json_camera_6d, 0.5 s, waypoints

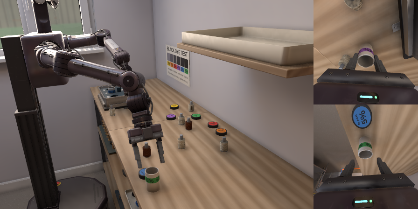R -19 193 900, 21 96 -16, 94 -16 29, 68. L -134 -2 1603, 23 93 30, 18 -34 92, 47. Base. Camera 587, -6 -94 -33
{"right": {"position": [-0.019, 0.193, 0.900], "rotation": [-0.258, 0.210, 0.943, 0.943, -0.159, 0.293], "gripper": 0.068}, "left": {"position": [-0.134, -0.002, 1.603], "rotation": [-0.957, 0.153, 0.247, 0.184, -0.340, 0.922], "gripper": 0.047}, "base": [0.000, 0.000, 0.000]}

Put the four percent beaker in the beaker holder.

{"right": {"position": [-0.019, 0.193, 0.900], "rotation": [-0.263, 0.209, 0.942, 0.940, -0.162, 0.299], "gripper": 0.068}, "left": {"position": [-0.153, -0.070, 1.606], "rotation": [-0.958, 0.148, 0.245, 0.183, -0.341, 0.922], "gripper": 0.045}, "base": [0.000, 0.000, 0.000]}
